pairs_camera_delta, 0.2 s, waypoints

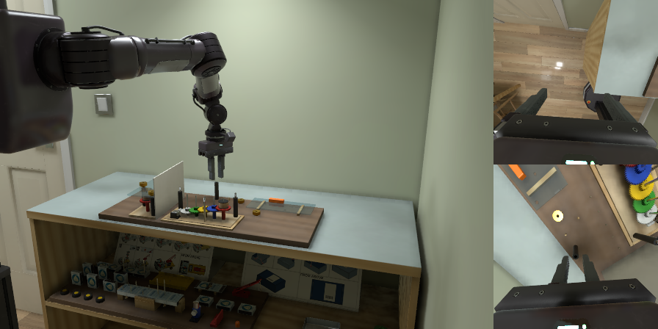R -102 35 1407, 0 97 25, -75 17 -64, 26. L -799 -170 1461, 0 97 25, 95 8 -31, 110. Base. Camera 497, 0 -97 -25

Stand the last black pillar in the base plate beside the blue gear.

R: position x=+0 y=+4 z=+2 | L: position x=+0 y=+0 z=+0 rotation rx=+0.0 ry=+0.0 rz=+0.1 | base forward=+0 left=+0 turn_left=+0.0
